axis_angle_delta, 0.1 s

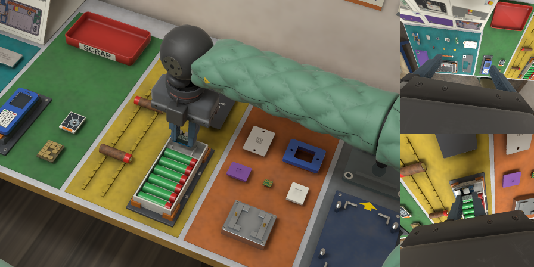R 642 109 59, 0 0 -100, 12 -99 0, 23. L 676 604 303, 0 0 -100, 0 -100 0, 110. Camera 6 -255 932, 57 30 -76, 51 -86 5

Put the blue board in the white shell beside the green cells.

right position: -0.2 -0.2 -0.2; rotation: -0.60 0.80 0.10 0.3; gripper: 1.3
left position: 0.0 0.1 0.0; rotation: -0.82 0.43 -0.37 0.1
